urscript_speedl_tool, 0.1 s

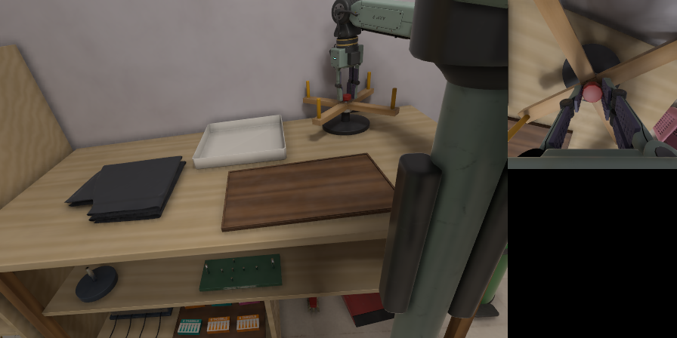R 266 300 923, 0 100 0, 95 0 30, 32. Base. Camera 417, -8 51 86, 99 15 0

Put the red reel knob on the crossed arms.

speedl(in_tool([0.000, 0.000, 0.000, 0.01, 0.03, 1.97]), a=5)
rq_move(255)
set_base([0.000, 0.000, 0.00])
